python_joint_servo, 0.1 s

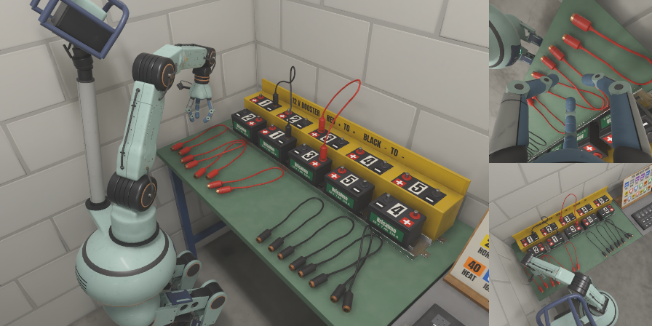R joints -32 15 85 0 84 26, 364 247 170, -26 -3 -96, 96 11 -26, 43, tips 0 -30 146, 25 14 146, -25 15 147. Torso joints 126. Base. Camera -265 -962 949, 46 65 -61, 79 -61 -5
arm.servo_j([-0.561, 0.258, 1.482, 0.004, 1.467, 0.454])
arm.gripper.move(0.043)
arm.move_thumb(0.000, -0.030, 0.146)
arm.move_index(0.025, 0.014, 0.146)
arm.move_middle(-0.025, 0.015, 0.147)
torso.move(0.126)
base.move(0.000, 0.000, 0.000)

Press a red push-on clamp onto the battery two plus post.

arm.servo_j([-0.575, 0.393, 1.460, 0.087, 1.536, 0.431])
arm.move_index(0.026, 0.015, 0.147)
